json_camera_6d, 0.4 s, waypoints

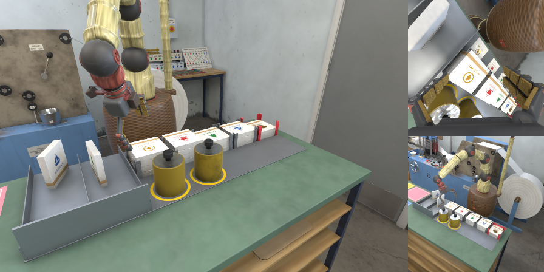R -221 -16 747, 7 59 81, 14 -81 58, 132. Base. Camera 456, 1 -90 -43
{"arm": {"position": [-0.221, -0.016, 0.747], "rotation": [-0.988, -0.072, 0.139, 0.140, -0.805, 0.576], "gripper": 0.132}, "base": [0.000, 0.000, 0.000]}

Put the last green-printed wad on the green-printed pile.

{"arm": {"position": [-0.311, 0.001, 0.703], "rotation": [-0.851, 0.523, -0.052, -0.407, -0.593, 0.695], "gripper": 0.132}, "base": [0.000, 0.000, 0.000]}
